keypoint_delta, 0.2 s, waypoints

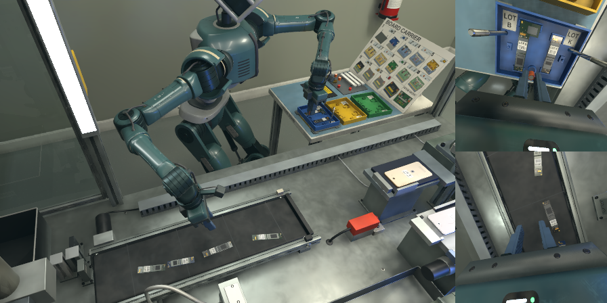R -59 814 554, 34 94 9, 22 1 -97, 32. L 357 862 1150, 0 100 0, 35 0 -94, 13. Base. Camera 894, -1 69 72, 100 1 0

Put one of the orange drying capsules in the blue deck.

R461505463499500496498500496 L500500500499500504502500496 B500500500
